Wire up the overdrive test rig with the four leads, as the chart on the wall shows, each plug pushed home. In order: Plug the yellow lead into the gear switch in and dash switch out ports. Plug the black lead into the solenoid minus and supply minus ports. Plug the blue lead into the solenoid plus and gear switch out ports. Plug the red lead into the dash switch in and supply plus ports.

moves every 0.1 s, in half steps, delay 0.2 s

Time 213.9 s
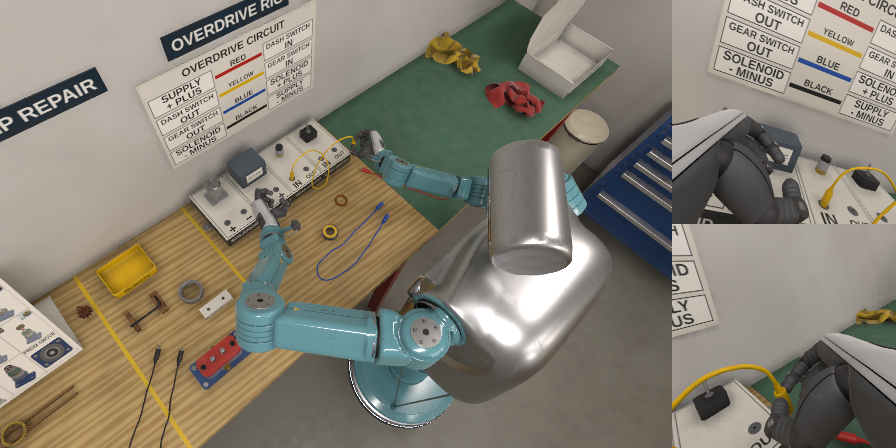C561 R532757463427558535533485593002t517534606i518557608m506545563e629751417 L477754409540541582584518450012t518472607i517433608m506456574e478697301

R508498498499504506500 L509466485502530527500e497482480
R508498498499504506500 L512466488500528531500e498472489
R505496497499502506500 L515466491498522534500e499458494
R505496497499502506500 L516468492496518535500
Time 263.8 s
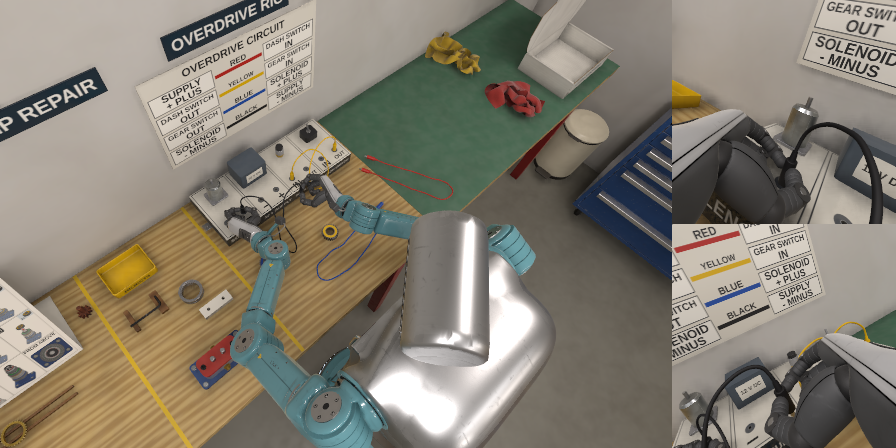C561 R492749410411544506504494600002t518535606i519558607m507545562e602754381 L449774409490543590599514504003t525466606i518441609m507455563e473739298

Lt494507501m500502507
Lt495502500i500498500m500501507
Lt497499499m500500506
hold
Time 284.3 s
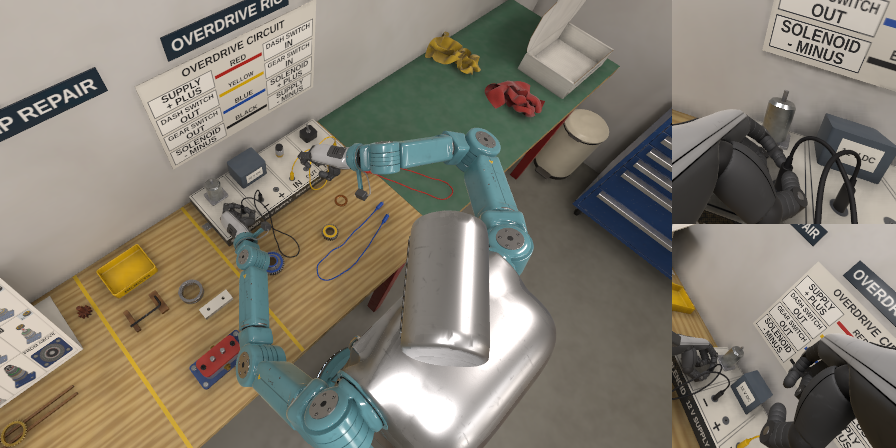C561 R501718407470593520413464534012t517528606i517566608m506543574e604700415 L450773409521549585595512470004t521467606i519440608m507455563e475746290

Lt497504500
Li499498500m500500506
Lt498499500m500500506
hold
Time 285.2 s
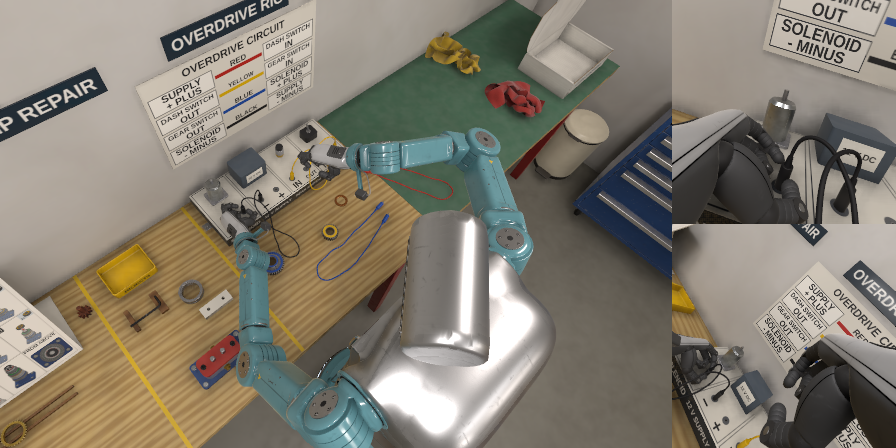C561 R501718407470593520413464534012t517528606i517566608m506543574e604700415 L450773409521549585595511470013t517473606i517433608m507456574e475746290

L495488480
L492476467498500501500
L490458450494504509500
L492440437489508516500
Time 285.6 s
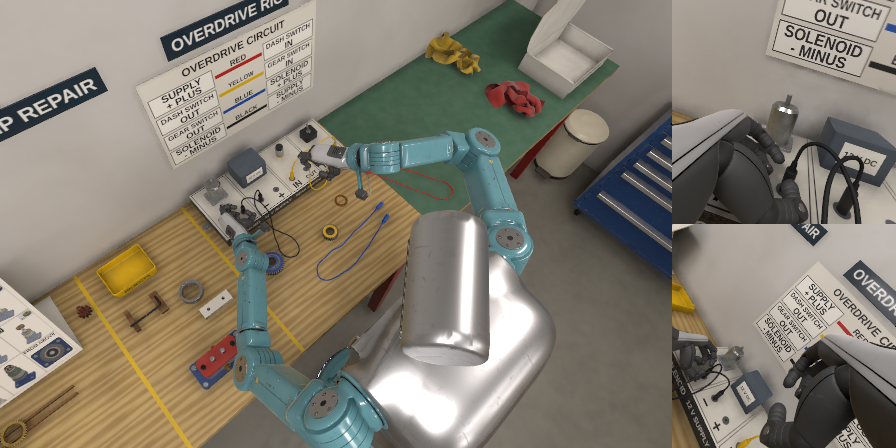C561 R501718407470593520413464534012t517528606i517566608m506543574e604700415 L449770405520549585595512470013t517473606i517433608m507456574e472746286

L493432431483512522500
L495432435481514526500
L496436444479516527500e434438454
L500444453479516527500e442436463
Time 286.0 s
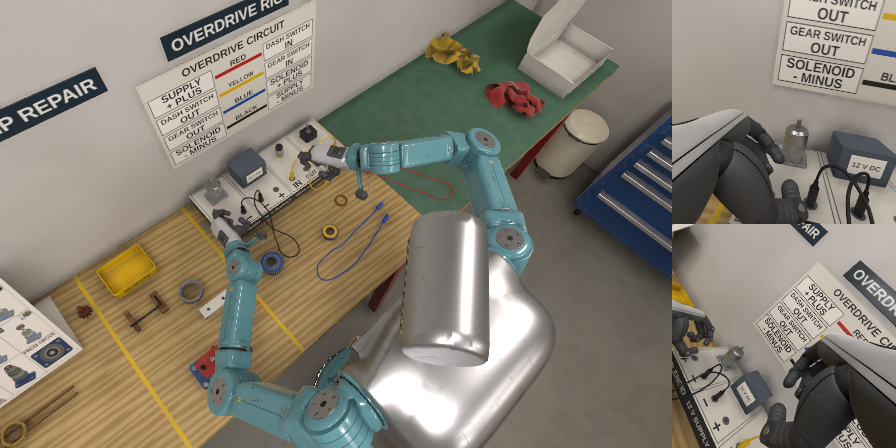C561 R501718407469593520413464534012t517528606i517566608m506543574e604700415 L447759393519559579591520464013t517473606i517433608m507456574e463742275

L499450461479518527500
L501456464479518527500
L501460467479518527500
L503462470478520525500
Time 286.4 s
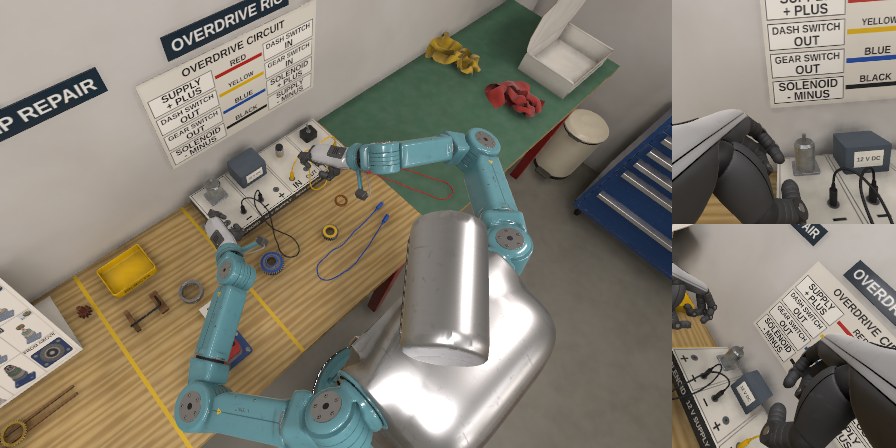C561 R501718407470593520413464534012t517528606i517566608m506543574e604700415 L447748383514573567581531450013t517473606i517433608m507456574e451730267

L502466473480520524500
L503468475482522525500
L501472476482522525500
L503472477482522525500
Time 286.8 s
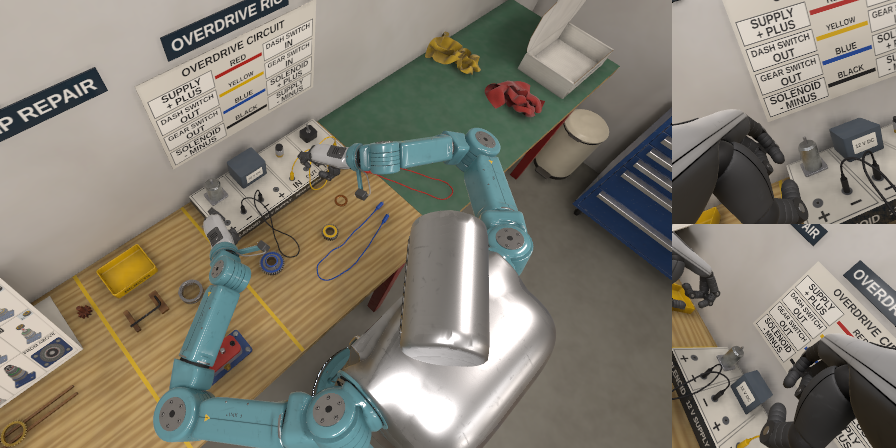C561 R501718407470593520413464534012t517528606i517566608m506543574e604700415 L447740376507585553564537433013t517473606i517433608m507456574e444717262

L504474476482524525500
L505474478485524526500
L504476476487524524500
L506476475487524524500
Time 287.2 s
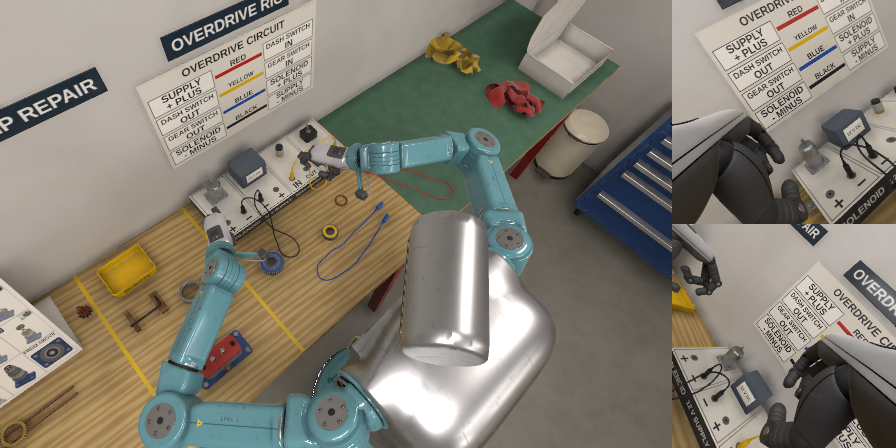C561 R501718407470593520413464534012t517528606i517566608m506543574e604700415 L447735370498591542544539419013t517473606i517433608m507456574e441709259

L506474475487524524500
L507472472487524524500e494458483
L506472471488524522500
L505472469489520521500
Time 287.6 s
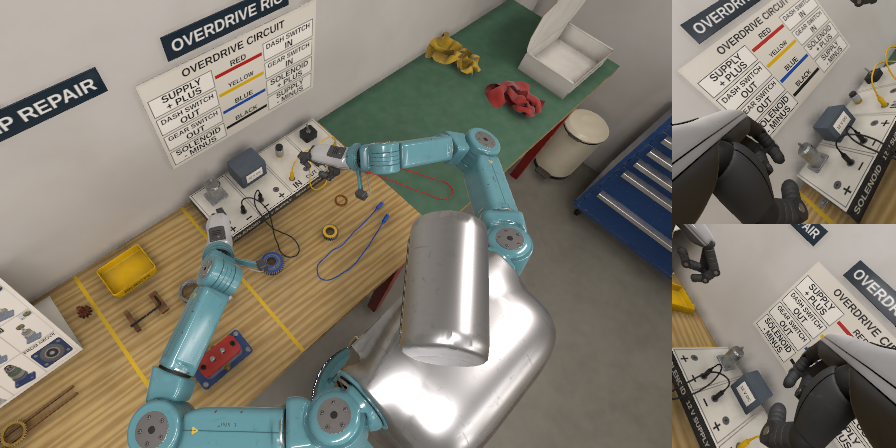C561 R501718407470593520413464534012t517528606i517566608m506543574e604700415 L448730366489593536525537411013t517473606i517433608m507456574e440704257

L505476474493514516500
L502480480495510510500
L501488490
hold
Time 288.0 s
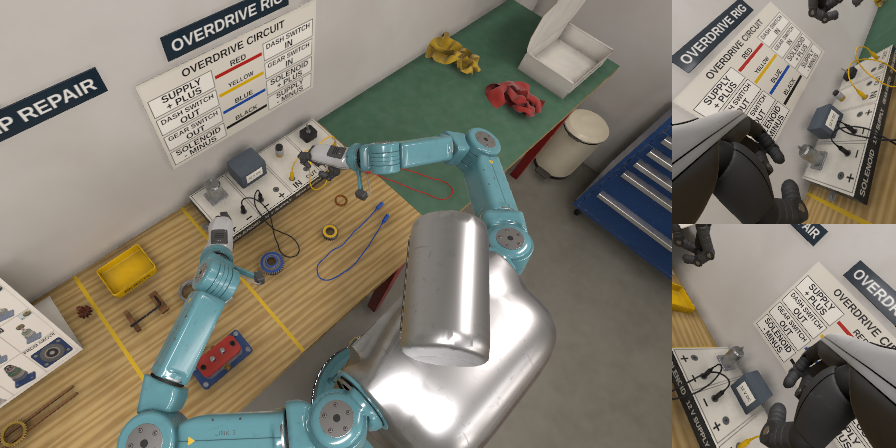C561 R501718407470593520413464534012t517528606i517566608m506543574e604700415 L449724359480593531507533406013t517473606i517433608m507456574e439696251

L500500500
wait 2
B500496497
B502485487
B503471473
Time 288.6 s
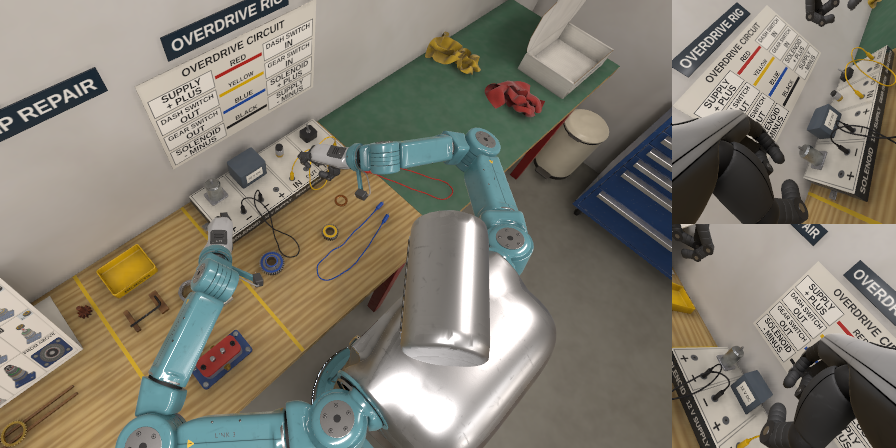C561 R501718407470593520413464534012t517528606i517566608m506543574e604700415 L449724359480593531507533406013t517473606i517433608m507456574e439696251

B504458461
B505448453
B505443449
B505444450
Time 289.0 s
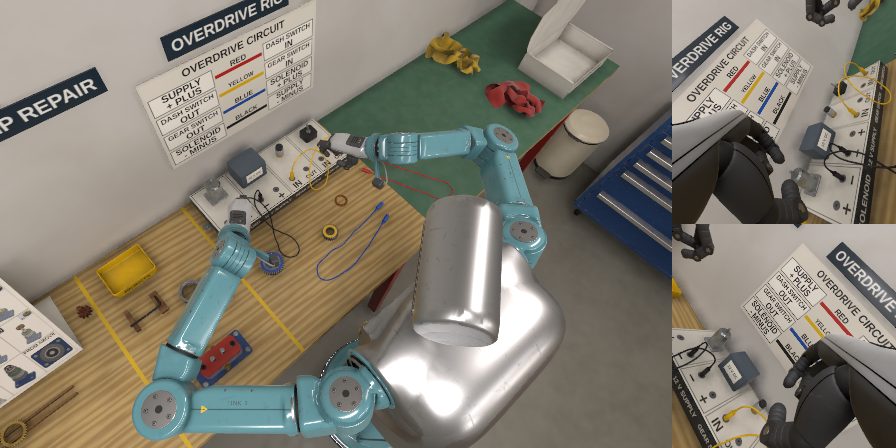C561 R522718423472593523416464542012t517528606i517566608m506543574e630700423 L465724380483593533498533406013t517473606i517433608m507456574e448696279

B504451455
B504461463
B503474475
B501489490
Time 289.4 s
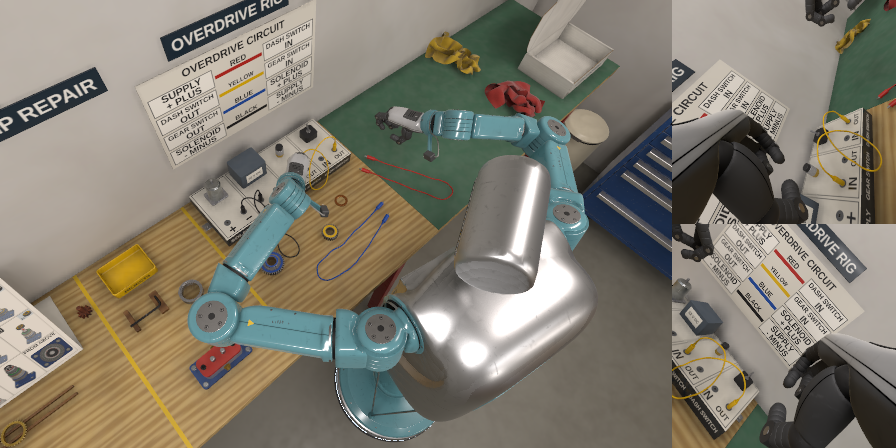C561 R555718444475593526423464552012t517528606i517566608m506543574e657700428 L493724409487593534485532407013t517473606i517433608m507456574e460696305

hold
hold
hold
hold
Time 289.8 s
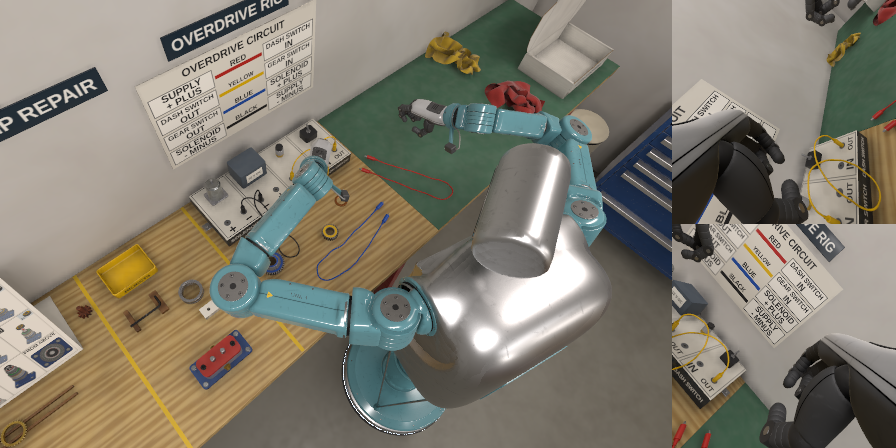C561 R567718449476593527425464556012t517528606i517566608m506543574e668700429 L503724417489593535481533407013t517473606i517433608m507456574e466696316

hold
hold
hold
hold
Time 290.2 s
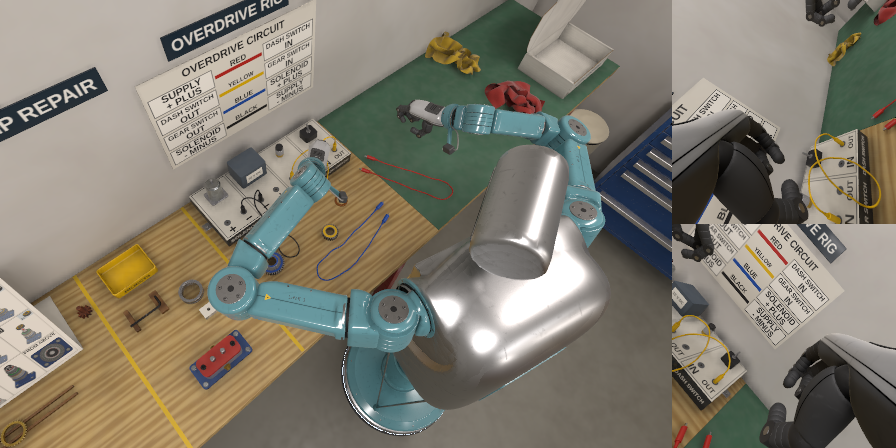C561 R566718449476593527425464556012t517528606i517566608m506543574e667700429 L503724416489593535481533407013t517473606i517433608m507456574e465696315

R499504498496500498500 L502502499498504501500
R496506493493500493500 L502504496497508502500
R492510486487502487500 L503506493495516503500
R485512479481502481500 L505510490494522506500
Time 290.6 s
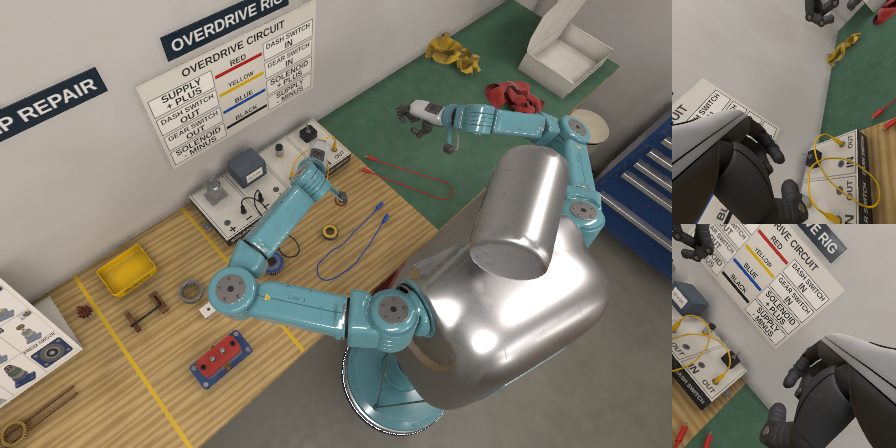C561 R566718449476594526425465556012t517528606i517566608m506543574e667700429 L503724416489593535480532407013t517473606i517433608m507456574e465696315

R475512471478500476500 L506514487493528507500
R465508463476500472500 L506516487490532506500
R458506455478498471500 L507514489490536506500
R455508450482498474500 L507514489493536507500
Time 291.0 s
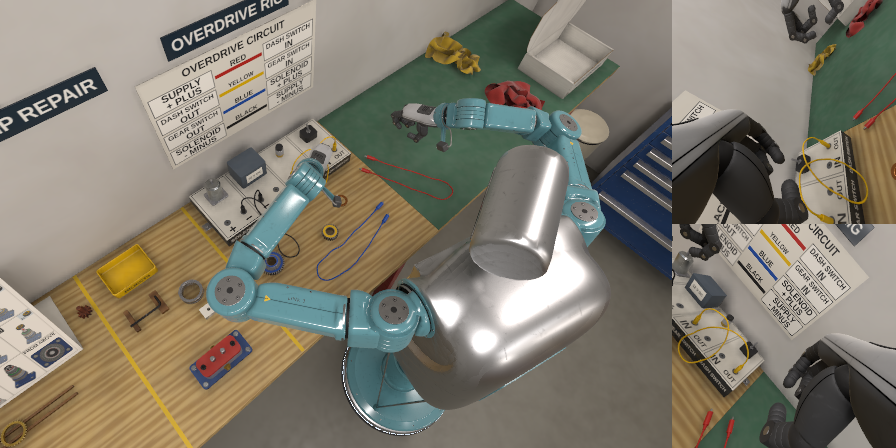C561 R564720444489598515422482560012t517528606i517566608m506543574e658698432 L504726414491594532465527410013t517473606i517433608m507456574e465695314

R455510446487496475500 L508514486494536509500
R457514442491496477500 L509516485495536508500
R461524440497494480500 L509516485495538508500
R466532441505494481500e433492487 L511518484495538508500
